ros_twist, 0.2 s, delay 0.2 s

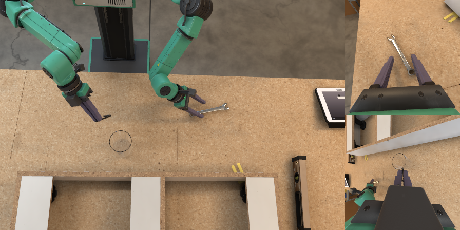R 633 12 209, 42 43 -80, -7 -86 -50, 4. L 531 398 30, 13 73 -67, 98 -17 0, 50. Camera 968 169 1281, -31 9 -95, 1 100 9

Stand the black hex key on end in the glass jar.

right_twist: {linear: {x: 0.057, y: 0.076, z: 0.005}, angular: {x: -0.39, y: -0.46, z: 0.35}}
right_gripper: {position: 0.000}
left_twist: {linear: {x: 0.000, y: 0.000, z: 0.000}, angular: {x: 0.00, y: 0.00, z: 0.00}}
left_gripper: {position: 0.050}
